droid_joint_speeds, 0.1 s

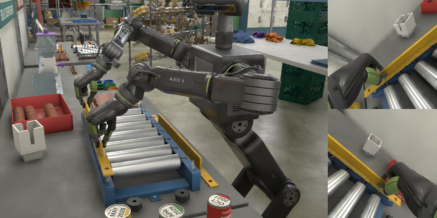R joints 118 36 -113 110 70 -61 74, 526 -104 1060, 7 1 -100, 99 14 7, 0, tips 15 38 124, 17 53 125, 6 45 63, -10 43 56, -22 41 51. L joints 114 64 -106 112 71 -60 48, 522 266 1062, 8 -1 -100, -99 12 -8, 0, tips 15 -40 124, 16 -55 126, 6 -45 63, -10 -42 56, -22 -42 51. Torso joints 426. Base. Camera 623 1147 1457, -29 -90 -32, -95 31 0

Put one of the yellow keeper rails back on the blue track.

[-0.04, 0.01, -0.02, 0.04, -0.07, 0.01, 0.05, 1.00, 0.000, 0.000, 0.000, 0.000, 0.000, 0.000, 0.000, 0.000, 0.000, 0.000, 0.000, 0.000, 0.000, 0.000, 0.000, -0.04, 0.01, -0.01, 0.03, -0.06, 0.03, 0.04, 1.00, 0.000, 0.000, 0.000, 0.000, 0.000, 0.000, 0.000, 0.000, 0.000, 0.000, 0.000, 0.000, 0.000, 0.000, 0.000, 0.000, 0.000, 0.000, 0.00]
